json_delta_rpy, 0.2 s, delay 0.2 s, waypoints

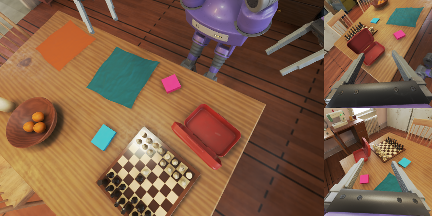R 504 -125 370, 42 78 -47, 80 -56 -21, 80. L 270 363 292, 68 -46 -57, -67 -71 -22, 80. Camera 672 336 711, -18 -32 -93, -64 75 -14

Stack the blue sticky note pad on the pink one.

{"right": {"position": {"x": 36.9, "y": 18.6, "z": -60.0}, "rotation": {"roll": -17.3, "pitch": -9.3, "yaw": 17.9}}, "left": {"position": {"x": 46.5, "y": -38.9, "z": -30.0}, "rotation": {"roll": 16.9, "pitch": -5.8, "yaw": -19.1}}}
